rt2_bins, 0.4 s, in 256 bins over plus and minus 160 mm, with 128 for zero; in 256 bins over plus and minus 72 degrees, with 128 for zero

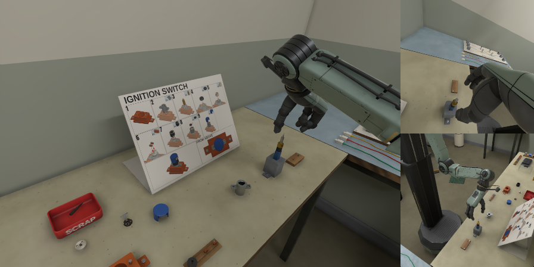R 570 -146 197, 19 -7 -98, -35 -94 0, 69, tips 19 12 149, 31 100 150, 8 100 150, -13 48 79. Base. Camera 320 458 508, 63 -58 -52, -65 -76 7

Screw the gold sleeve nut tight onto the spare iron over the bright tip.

0 92 138 145 121 111 134 101 128 128 128 128 128 128 128 128 128 128 128 128 128 128 128
